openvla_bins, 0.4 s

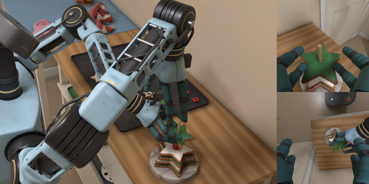R 64 23 864, -4 79 61, -37 -58 73, 112, tips 19 -66 131, 19 66 131, -19 66 131, -19 -66 131. L 114 115 1088, 81 54 21, -19 59 -78, 71, tips 19 44 130, 19 -44 131, -19 -40 131, -19 30 131. Base. Camera 912, 4 -79 -61

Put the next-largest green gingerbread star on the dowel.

128 128 128 128 128 128 255 128 128 128 128 128 128 128 128 128 128 128 128 127 145 141 127 127 129 164 128 128 128 128 128 128 128 128 128 128 128 128 128 128 128
